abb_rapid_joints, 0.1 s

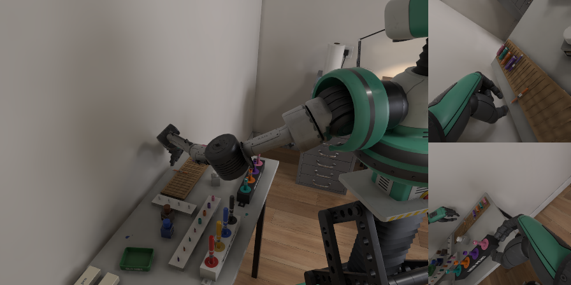R joints 32 14 -44 71 84 -47 31, 472 106 103, -42 86 -30, 87 29 -40, 26, tips 15 27 124, 24 67 125, 6 68 125, -10 40 67, -21 39 60. L joints 24 58 -23 58 94 -45 -77, 518 549 66, 20 24 -95, -78 62 -1, 7, tips 15 -31 124, 15 -63 125, 6 -43 74, -10 -40 66, -21 -39 60. Torso joints 324. Base. Camera -564 687 840, 81 -23 -54, -27 -96 0
T_ROB_R: MoveAbsJ [32.1,13.6,-44.4,70.8,84.0,-47.3,31.1], vmax, fine, tool0;
T_ROB_R: g_MoveTo 25.6;
T_ROB_R: Set_thumb [15.1,26.9,124.0];
T_ROB_R: Set_index [23.5,67.1,125.2];
T_ROB_R: Set_middle [6.5,67.8,125.0];
T_ROB_R: Set_ring [-10.1,40.3,66.5];
T_ROB_R: Set_little [-21.0,39.1,60.1];
T_ROB_L: MoveAbsJ [24.2,58.2,-22.5,58.4,93.6,-44.5,-76.7], vmax, fine, tool0;
T_ROB_L: g_MoveTo 7.1;
T_ROB_L: Set_thumb [15.2,-31.0,124.5];
T_ROB_L: Set_index [15.3,-63.1,125.1];
T_ROB_L: Set_middle [5.9,-43.0,74.0];
T_ROB_L: Set_ring [-9.7,-40.3,66.1];
T_ROB_L: Set_little [-21.4,-38.8,59.5];
Set_torso [324.4];
Set_base [0.0,0.0,0.0];

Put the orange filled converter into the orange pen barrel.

T_ROB_R: MoveAbsJ [32.1,13.6,-44.3,70.8,84.0,-47.3,31.0], vmax, fine, tool0;
T_ROB_R: Set_thumb [15.2,26.7,124.0];
T_ROB_R: Set_index [23.3,67.1,125.2];
T_ROB_R: Set_ring [-10.2,40.4,66.5];
T_ROB_R: Set_little [-20.8,38.6,59.4];
T_ROB_L: MoveAbsJ [25.8,56.7,-22.4,54.0,93.8,-45.6,-79.5], vmax, fine, tool0;
T_ROB_L: g_MoveTo 7.6;
T_ROB_L: Set_thumb [15.2,-30.8,124.5];
T_ROB_L: Set_index [15.2,-63.1,125.1];
T_ROB_L: Set_middle [5.7,-43.1,74.2];
T_ROB_L: Set_little [-21.2,-38.7,59.5];
